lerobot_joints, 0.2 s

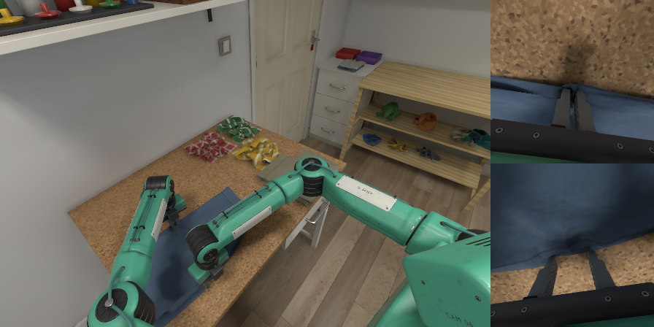R joints 86 -1 -94 86 86 -85 80, 511 144 795, 1 0 -100, 13 -99 0, 45. L joints 84 17 -87 53 85 -88 37, 769 151 797, -1 0 -100, 2 -100 0, 7. Torso joints 506. Base. Camera 170 239 1555, 61 -44 -66, -61 -79 -4
{"right_j1.pos": 86.0, "right_j2.pos": -0.8, "right_j3.pos": -94.4, "right_j4.pos": 86.4, "right_j5.pos": 85.5, "right_j6.pos": -85.2, "right_j7.pos": 80.3, "right_grip.pos": 41, "left_j1.pos": 84.0, "left_j2.pos": 17.4, "left_j3.pos": -87.1, "left_j4.pos": 53.4, "left_j5.pos": 85.0, "left_j6.pos": -87.8, "left_j7.pos": 37.1, "left_grip.pos": 7, "t1.pos": 506.0, "forward.pos": 0.0, "left.pos": 0.0, "turn_left.pos": 0.0}

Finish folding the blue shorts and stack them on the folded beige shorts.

{"right_j1.pos": 85.9, "right_j2.pos": -1.0, "right_j3.pos": -94.4, "right_j4.pos": 86.0, "right_j5.pos": 85.7, "right_j6.pos": -85.4, "right_j7.pos": 80.2, "right_grip.pos": 41, "left_j1.pos": 84.0, "left_j2.pos": 17.4, "left_j3.pos": -87.1, "left_j4.pos": 53.3, "left_j5.pos": 84.9, "left_j6.pos": -87.8, "left_j7.pos": 37.1, "left_grip.pos": 7, "t1.pos": 505.9, "forward.pos": -0.1, "left.pos": 0.0, "turn_left.pos": 0.0}
